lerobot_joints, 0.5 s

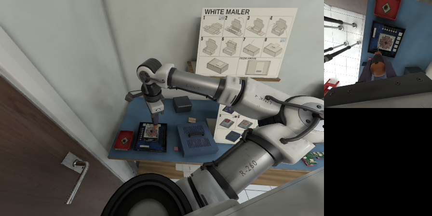R joints 84 109 -71 130 -63 92 -47, 562 -80 239, 0 -1 -100, 99 11 0, 31. Torso joints 676. Base. Head -16 45. Camera 248 -23 620, 68 -20 -71, -28 -96 0
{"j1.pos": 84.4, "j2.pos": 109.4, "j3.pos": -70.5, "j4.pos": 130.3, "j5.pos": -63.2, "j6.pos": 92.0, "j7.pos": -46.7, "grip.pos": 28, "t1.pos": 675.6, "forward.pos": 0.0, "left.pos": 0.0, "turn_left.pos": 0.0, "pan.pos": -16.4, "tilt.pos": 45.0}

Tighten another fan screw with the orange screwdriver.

{"j1.pos": 84.4, "j2.pos": 110.0, "j3.pos": -71.2, "j4.pos": 129.9, "j5.pos": -63.1, "j6.pos": 91.5, "j7.pos": 20.5, "grip.pos": 20, "t1.pos": 674.9, "forward.pos": 0.0, "left.pos": 0.0, "turn_left.pos": 0.0, "pan.pos": -16.4, "tilt.pos": 45.0}
